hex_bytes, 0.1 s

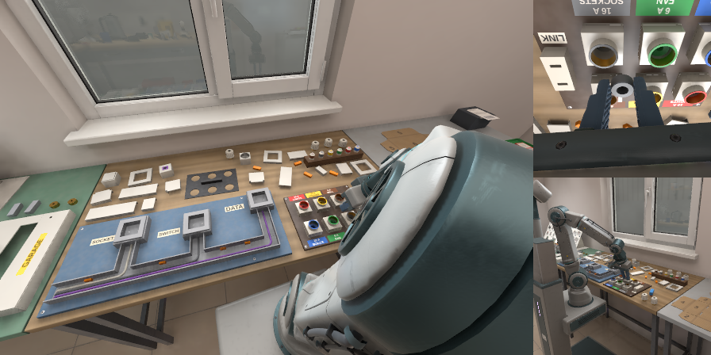R 243 468 355, -12 94 32, -94 0 -34, 23. Base. Camera 550, 0 70 71, 100 0 0

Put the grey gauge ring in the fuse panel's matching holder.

84F7D382E800800800FFF800800800
